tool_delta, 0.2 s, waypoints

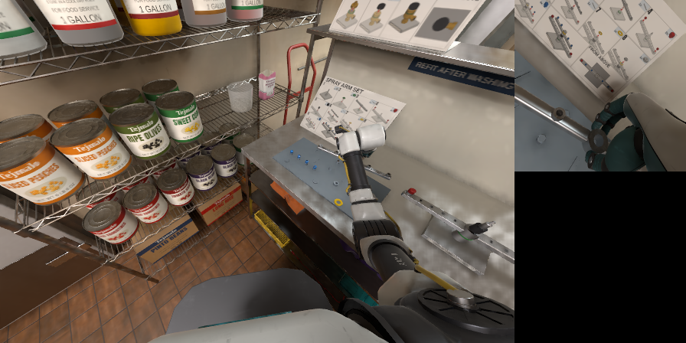R 415 537 534, 0 100 0, 63 0 78, 27, tips 15 24 124, 24 65 125, 6 66 125, -9 41 57, -21 40 52. Base. Camera 1524, 0 76 65, 100 0 0

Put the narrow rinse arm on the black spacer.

R422514436500500472486t501517496i499492498m500492497r499501499l500501499 B500500500
